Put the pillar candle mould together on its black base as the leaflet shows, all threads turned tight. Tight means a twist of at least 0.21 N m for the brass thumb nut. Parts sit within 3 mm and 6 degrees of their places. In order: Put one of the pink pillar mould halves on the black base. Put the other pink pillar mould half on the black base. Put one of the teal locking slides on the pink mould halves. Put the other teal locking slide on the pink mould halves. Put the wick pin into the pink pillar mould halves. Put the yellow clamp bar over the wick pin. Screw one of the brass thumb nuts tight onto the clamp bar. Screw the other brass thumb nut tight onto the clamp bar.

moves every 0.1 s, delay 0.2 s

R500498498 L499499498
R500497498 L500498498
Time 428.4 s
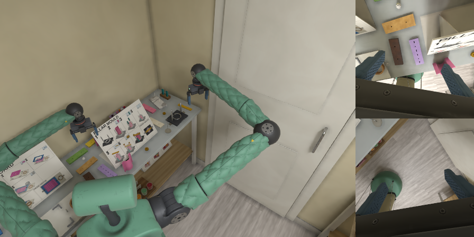C543 R523730531500600500591500542110e595697428 L352754482500600500591500542110e266718391

R499494498e495492505 L500495499e503498505
R499490498e496488505 L500490499e503494505
R500486498e496483505 L499486498e502490505
R500483498e496480505 L499483498e502487505
R499479498e495476505 L500479498e503483505
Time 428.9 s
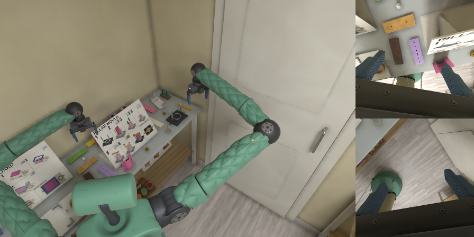C543 R523728531500600500591500542110e595694428 L353751482500600500591500542110e266715392

R499475498e495474505 L500476499e503480505
R500472498e494472505 L499473499e503479505
R500472498e494472504 L499472498e503479505
R500475498e495474504 L500475498e503481505
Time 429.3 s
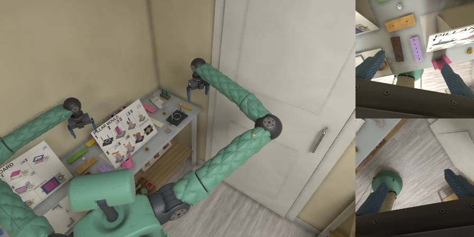C543 R522719531500600500591500542110e595684428 L353742482500600500591500542110e266705392

R500477498e495475505 L500478498e503482505
R500479498e496476505 L499480499e503483505
R499478498e495475505 L499479499e503482505
R499479498e495477505 L499479498e503483505
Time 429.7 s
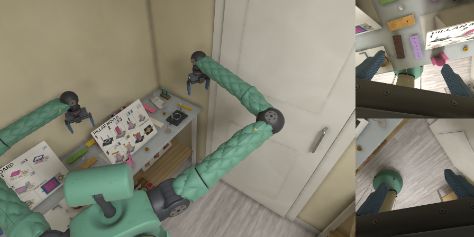C543 R523708531500600500591500542110e595675428 L353731482500600500591500542110e266696392

R499479498e495477505 L499479498e503483505
R500479498e496477505 L499480498e503483505
R500478498e496476505 L500479498e503482506
R500478497e495475505 L500478498e503482506
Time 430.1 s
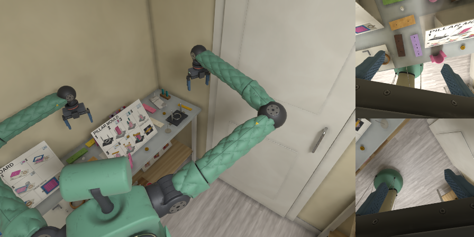C543 R522700531500600500591500542110e595667428 L352724482500600500591500542110e266688391

R499478497e495475505 L500478499e503482506
R499478498e495475506 L499479499e503482505
R500477498e495475506 L499478498e503482505
R500477498e495474505 L499478498e503481505
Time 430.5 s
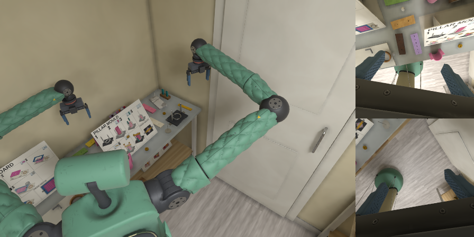C543 R522692531500600500591500542110e595658428 L353715482500600500591500542110e266679391

R500476498e495474505 L500477498e503481505
R499478498e495475506 L500478498e503482506
R499478498e495474506 L500477498e503482506
R500475498e495472505 L499476498e503480505
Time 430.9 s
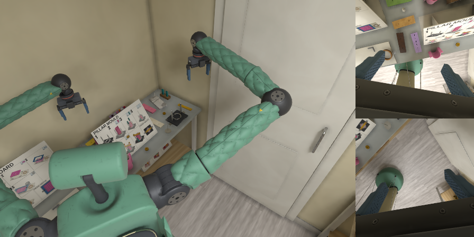C543 R523681531500600500591500542110e595649428 L353705482500600500591500542110e266670391

R500475497e495473505 L499476498e503480505
R499476497e495474505 L499477498e503481505
R499478497e495475506 L500478498e503482506
R500477498e494473506 L500478498e503481506
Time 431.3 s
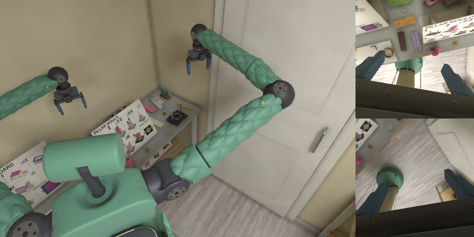C543 R523672531500600500591500542110e595639428 L352695482500600500591500542110e266660391

R500477498e494473506 L500477499e503480506
R500476498e494473506 L499477498e503480506
R499476498e494473506 L499476498e503480505
R499477497e494474506 L499477498e503481506
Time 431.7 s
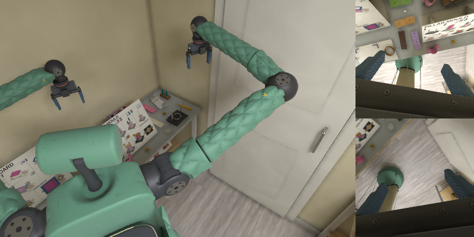C543 R523664531500600500591500542110e595630428 L353687482500600500591500542110e266651391

R500480497e495476506 L499480498e503483506
R500482497e496477506 L500483498e503484506
R500488498e495481506 L500489498e503489506
R499492498e495486506 L500492498e503495506
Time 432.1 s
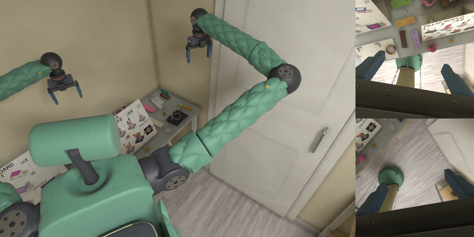C543 R523655531500600500591500542110e595622428 L352679482500600500591500542110e266642391

L499496498e503499505
Le504501506
R500497497
hold
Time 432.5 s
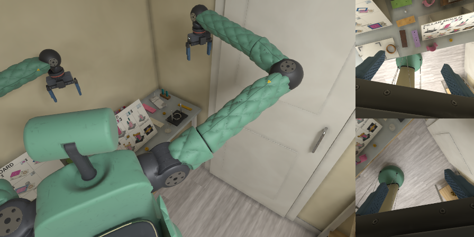C543 R522653531500600500591500542110e595620428 L353677482500600500591500542110e265640391

hold
R494496488 L498503488
R486493478 L495509478
R478490467 L492515466
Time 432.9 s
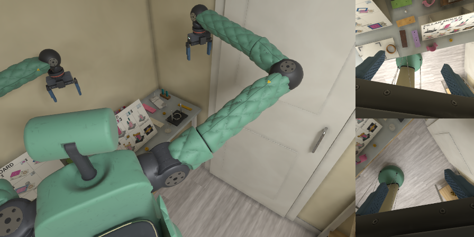C543 R522653530500600500591500542110e596620428 L353677482500600500591500542110e265641390

R474488460 L490518458
R471488456 L489521453
R470489456 L490521453e483513473
R471490457 L491522455e484511472
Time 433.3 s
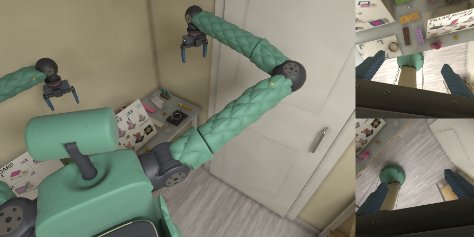C543 R513650517500600500591500542110e598619424 L349684467500600500591500542110e257646378

R471490457 L491522456
R471490457 L491521457
R471489457 L492519458
R470488456 L493515466
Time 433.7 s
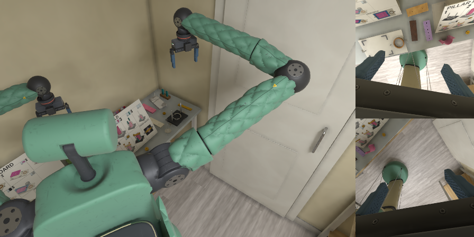C543 R500646498500600501591500542110e597615420 L346694448500600500591500542110e249651364

R469488455 L494510476
R470489455 L497505487
R470489457
R470489457
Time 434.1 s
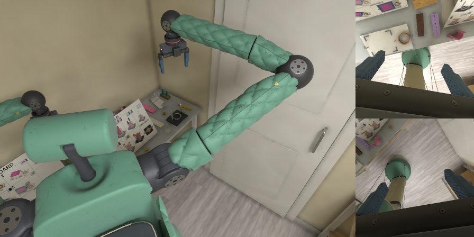C543 R488642480500600500591499542110e595606415 L343700435500600500591500542110e246655355

R470489457
R470489456
R470488455
R469488455e479470492 L499498497
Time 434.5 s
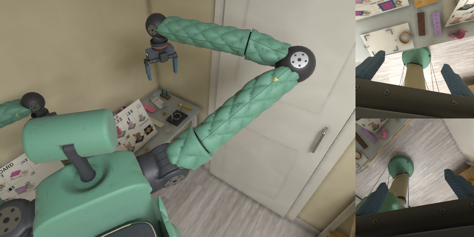C543 R475638462500600500591500542110e589595409 L343701435500600500591500542110e246655356

R469488455
R470489457
R472490460
R478492469
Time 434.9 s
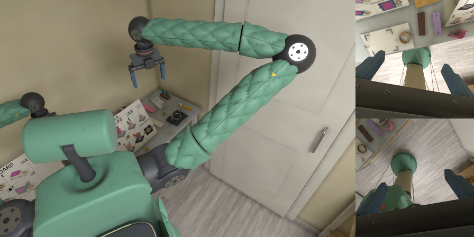C543 R461633441500600501591499542110e582582403 L343701435500600500591500542110e246655356

R485493478e487488505
R493496487e493496511
R499498496e496499510
hold
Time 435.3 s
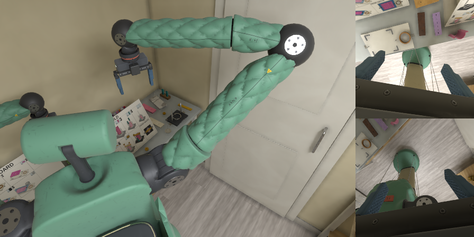C543 R454631432500600500591499542110e577577401 L343701435500600500591500542110e246655356

hold
hold
hold
R500498497
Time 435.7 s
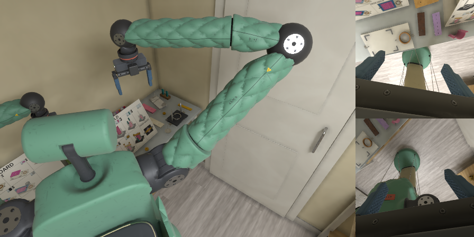C543 R455631432500600500591500542110e577577401 L343701435500600500591500542110e246655356

R500498496 L499498497
R500498496 L500498497
R500498497
hold
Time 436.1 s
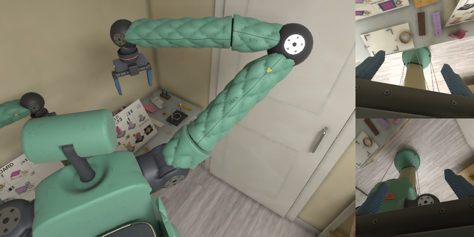C543 R454631431500600500591500542110e578577401 L343700434500600500591500542110e246655355

hold
hold
B501498499
B503494496
L501498499 B505488492
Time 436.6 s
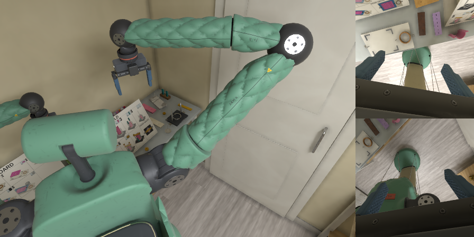C543 R454630431500600500591500542110e578577401 L343700434500600500591500542110e246655356

B507482488
B510477485
B512472482
B514467479
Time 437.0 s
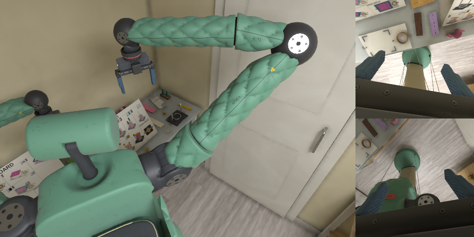C543 R461630435500600500592500540110e586578403 L349700441500600500592500540110e253655369

B516462476
B518458473
B519454470
B520450467
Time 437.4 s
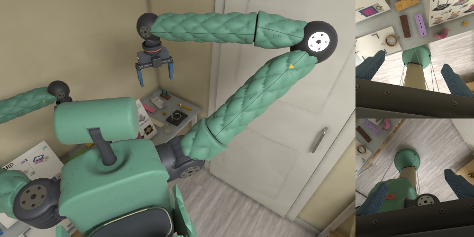C543 R480630445500600500594500533110e602577404 L369700459500600500594500534110e267655393

B522446465
B523445464
B523443463
B524440462
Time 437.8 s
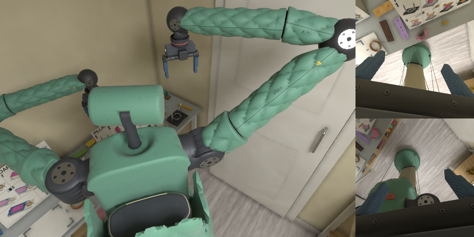C543 R511630459500600500597500523110e626578405 L403700485500600500597500523110e292655428

B525439460
B524439460
B524438460
B525438461
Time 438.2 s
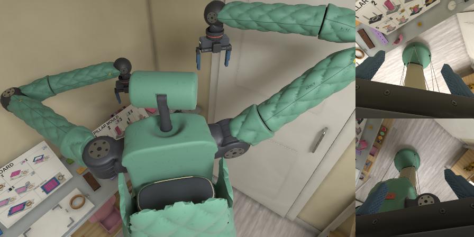C543 R541630468500600500599500513110e653577401 L436700506500600500599500513110e324655464

B525439460
B524441462
B523444464
B522446465
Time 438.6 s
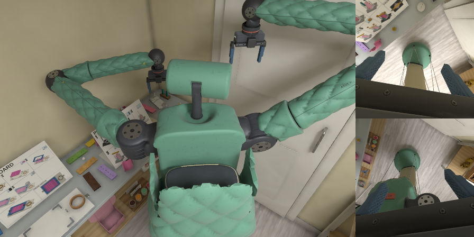C543 R582631476500600500600500499110e680577396 L483700527500600500600500500110e361655496

B521449467
B520451468
B518455470
B516459474
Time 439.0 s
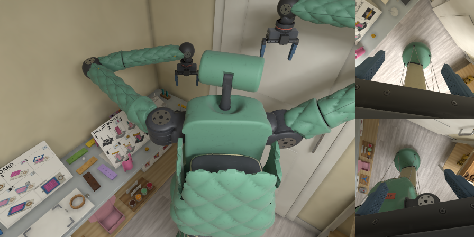C543 R609630478500600500600500491110e702577388 L514700537500600500600500491110e394655520

B515464477
B513469480
B511474483
B509480487
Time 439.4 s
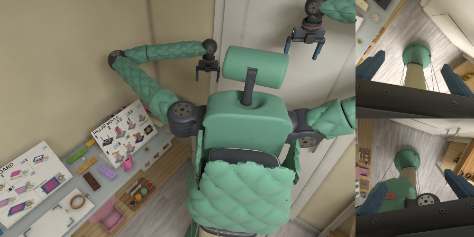C543 R633631477499600500599500483110e717577382 L543700544499600500599501483110e420655535

B506486490
B504490494
hold
L499499499
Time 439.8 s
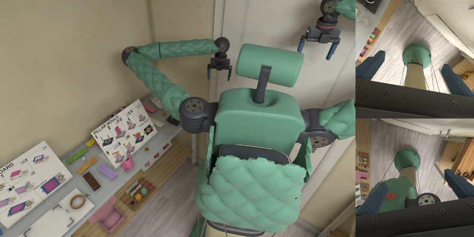C543 R644630477500600500598500479110e724577379 L557700546500600500598500479110e431655541

hold
hold
hold
hold
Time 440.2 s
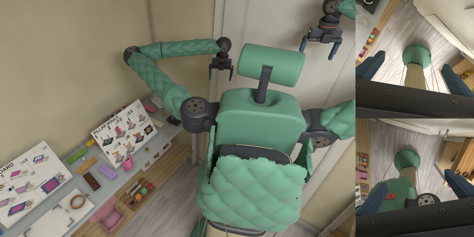C543 R644630476500600500598500479110e724577379 L557700546500600500598500479110e432655541

hold
hold
hold
hold
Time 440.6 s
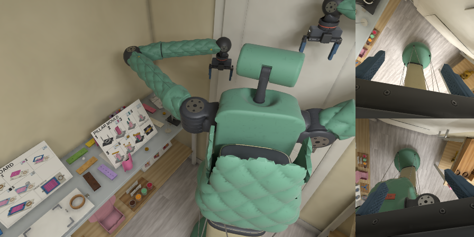C543 R644630477500600500598500479110e724577379 L557700546500600500598500479110e432655541

L488505500500499500500
L476511503500498500500
L463517505500496500500
L455521505500496500500
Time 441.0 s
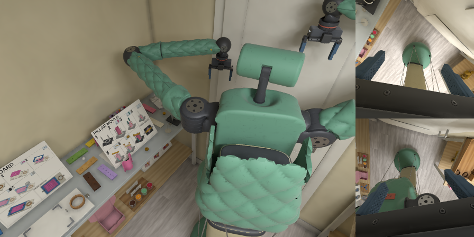C543 R644630477500600500598500479110e724577379 L554702547500600500598500480110e427657538

L450524506500495500500e460516463
L449525507500495500500e461514460
L450524507500495500500e462513458
L450524507501495500500
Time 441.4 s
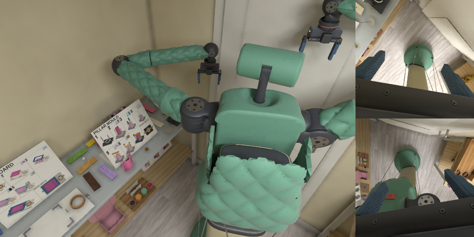C543 R644630477500600500598500479110e724577379 L535712550500600500599500487110e410663522

L451524507501495500500
L451525507500495501500
L452525507500495501500
L452524506500495500500
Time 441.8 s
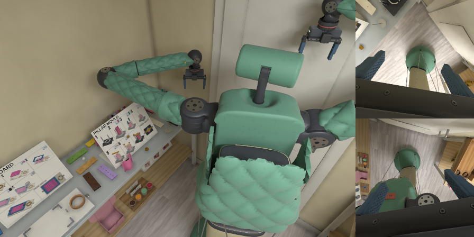C543 R643630477500600500598500479110e724578379 L513723553501600500600499494110e396669502

L452524505500495500500
L452524504501495501500
L451524500501495501500
L453524496501495500494
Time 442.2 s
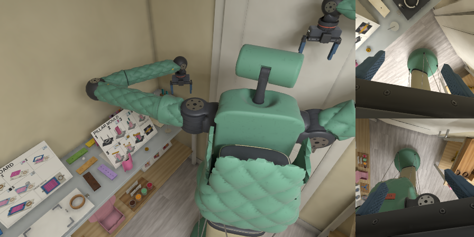C543 R643630477500600500598500479110e724578379 L492734556500600499600500502110e386672484

L453524490500494500500
L453525484500494500489
L455525478500495501500
L459523474501495501493
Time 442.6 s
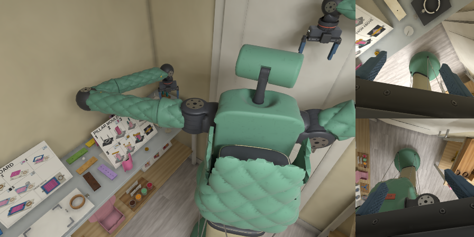C543 R643630477500600500598500479110e725578379 L471745554500600500600500510099e380672464

Re498496504 L462522468501494500500e493497453
L463522463500494500493e493498450
L467520460500495500500e497496451
L470519458500495500493e499493452
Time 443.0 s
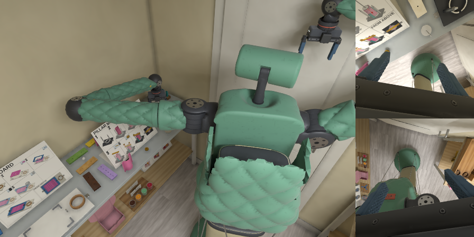C543 R643630477500600500598500479110e725577379 L451758540500600500598500519085e377671442

L471519457500495500500e501492452
L472518456500496500492e503492451
L471519455500496501500e505491452
L471519456500495501493e506489453
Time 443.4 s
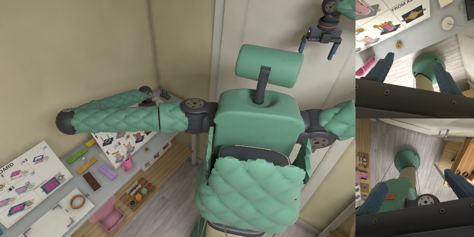C543 R643630477500600500598500479110e725577380 L438766522500600500597499525070e378667420

L471518457500495500500e508487456
L470518455500495500492e510486456
L471518456500495500500e511488459
L471518456500495500493e512489461
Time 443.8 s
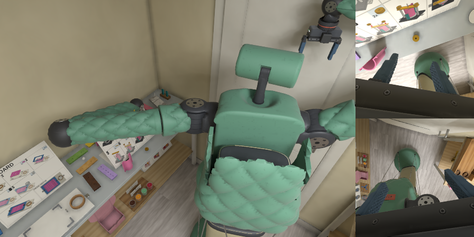C543 R643630477500600500598500479110e724577380 L427774505500600500595500531056e381662400

L472518457500495500500e513492465
L473518458500495500497e513493468
L479513467500497500500e510493476
L485508477500498501500e507496485
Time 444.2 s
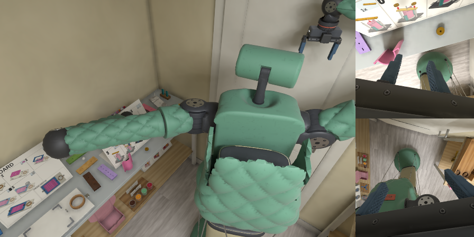C543 R643630477500600500598500479110e724577380 L414783487500600500592500538045e387658384

L493504488e503497494
L498500496500499500500e501498498
hold
L501499499
